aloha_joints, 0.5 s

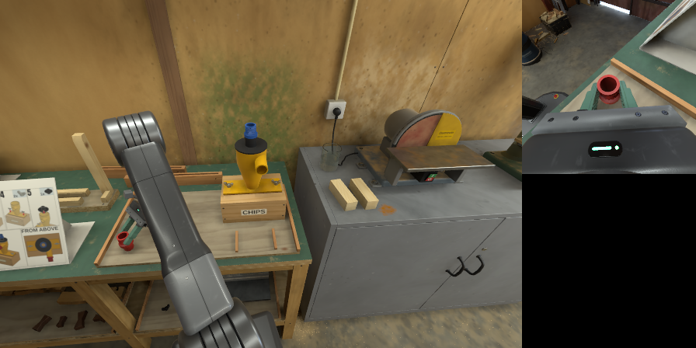R joints -17 63 64 53 80 51, 533 286 67, -45 69 -57, 84 54 0, 36. Torso joints 494. Base. Camera -84 -24 729, 76 -23 -61, -29 -96 0
[-0.295, 1.096, 1.123, 0.923, 1.405, 0.892, 0.33, 0.494, 0.000, 0.000, 0.000]

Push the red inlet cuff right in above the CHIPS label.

[-0.279, 1.035, 1.176, 0.874, 1.396, 0.876, 0.00, 0.494, 0.000, 0.000, 0.000]
